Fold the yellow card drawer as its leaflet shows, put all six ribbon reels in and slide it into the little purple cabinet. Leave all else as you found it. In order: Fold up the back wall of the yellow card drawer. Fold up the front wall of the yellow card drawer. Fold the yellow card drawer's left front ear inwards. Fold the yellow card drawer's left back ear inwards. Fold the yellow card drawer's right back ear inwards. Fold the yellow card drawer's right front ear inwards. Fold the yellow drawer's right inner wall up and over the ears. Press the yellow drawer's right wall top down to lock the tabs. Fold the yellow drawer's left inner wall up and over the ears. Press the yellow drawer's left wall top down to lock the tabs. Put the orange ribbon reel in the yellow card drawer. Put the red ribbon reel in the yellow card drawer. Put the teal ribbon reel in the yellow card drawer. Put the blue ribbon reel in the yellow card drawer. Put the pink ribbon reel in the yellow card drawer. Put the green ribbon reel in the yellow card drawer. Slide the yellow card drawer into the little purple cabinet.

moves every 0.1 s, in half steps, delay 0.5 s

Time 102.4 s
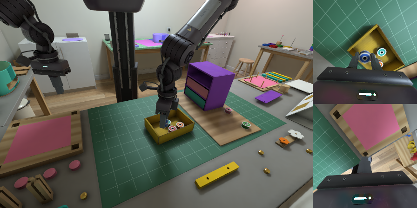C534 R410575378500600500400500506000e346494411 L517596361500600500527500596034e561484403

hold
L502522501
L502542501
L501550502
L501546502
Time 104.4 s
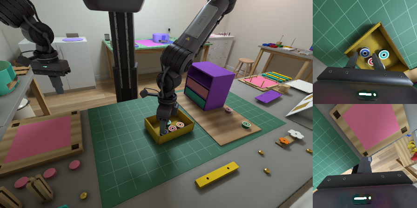C534 R410575378500600500400500506000e346494411 L517601361500600500527500596044e560486403

L609498550509530510500
L607500552509530510500
L608504556507530511500e516484523
L608508556505528509500
L609510558504528507500
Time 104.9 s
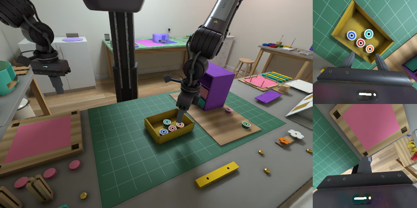C534 R410575378500600500400500506000e346494411 L539591369494599508546496589062e573477414

L606514563504528507500
L604516563502528506500
L601516566501528504500
L595516568501528504500
L579514564501524504500
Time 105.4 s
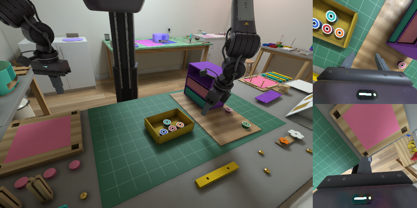C534 R410575378500600500400500506000e346495411 L569592382487598518569496572062e580472424

L562514554501518502500
L537508536500510500500
L512502515498504501500
hold
hold
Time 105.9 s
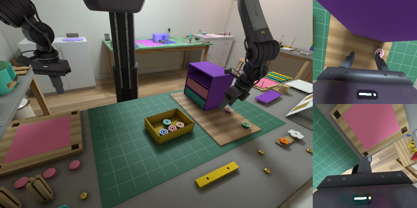C534 R411575378500600500400500506000e346495411 L598597399487596524585499552062e581474427

hold
hold
hold
L499498502
L497510503
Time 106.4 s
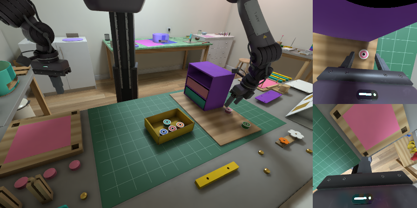C534 R411575378500600500400500506000e346495411 L607599407487596525590501544062e581476429

L496530501
L496542499500500500488
L496542501
L496530501499502498468
hold
hold
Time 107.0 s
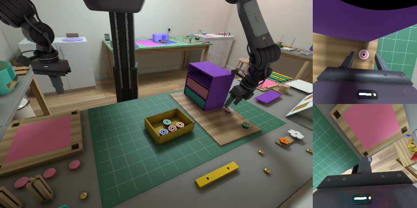C534 R411575378500600500400500506000e346495411 L607601407487596524590501544062e581476428

hold
L499498502
hold
L499482502
L499454502
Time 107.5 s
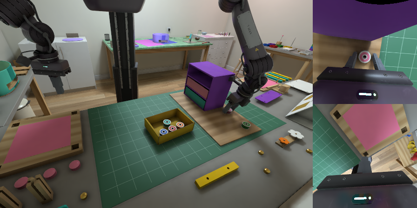C534 R411575378500600500400500506000e346495411 L607609407488596525590500544040e577484424

L480444487500494500500
L444456461502484499500
L414470440504478499500
L399474432504474499500
L393474433502474499500
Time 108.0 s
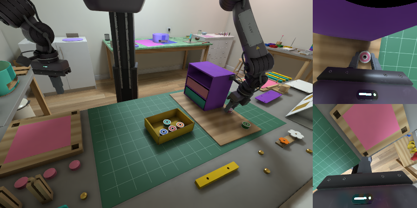C534 R411575378500600500400500506000e346495411 L607607407488596525590500544033e577483425

L391476440501474498500
L387478450501472498500
L384480452499472498500
L381482459497472497500
L379486464497470495500
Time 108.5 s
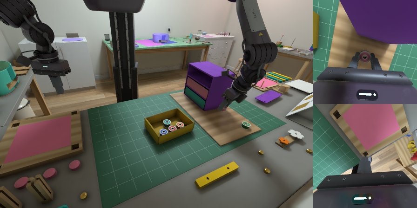C534 R410575378500600500400500506000e346495411 L588597393485596524581498559033e580475425

L378492471495470495500
L379498474495470495500
L380506476494468493500e474520464
L378514479494468493500
L387518481492470494500
